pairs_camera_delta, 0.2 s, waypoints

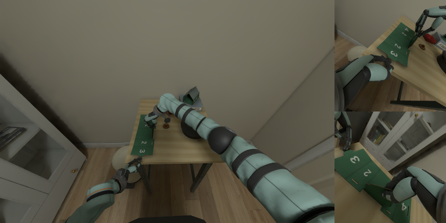R -95 90 651, 0 74 68, -100 -1 0, 0, tips 13 27 104, 17 37 104, 4 37 104. L -113 263 531, 84 9 53, 52 16 -84, 0, tips 28 -65 79, 25 -91 102, 4 -33 54. Base. Camera 573, 1 -74 -67

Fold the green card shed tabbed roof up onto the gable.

R: position x=+0 y=+3 z=+3 rotation rx=-0.2 ry=+0.0 rz=+0.0 thumb thumb_x=+1 thumb_y=+15 thumb_z=-5 index index_x=-1 index_y=-8 index_z=-4 middle middle_x=+0 middle_y=-3 middle_z=-2 | L: position x=+0 y=-8 z=+6 rotation rx=-0.2 ry=+0.0 rz=+0.0 thumb thumb_x=+0 thumb_y=+0 thumb_z=+0 index index_x=-1 index_y=-2 index_z=-1 middle middle_x=+0 middle_y=+0 middle_z=+0 | base forward=+0 left=+0 turn_left=+0.0
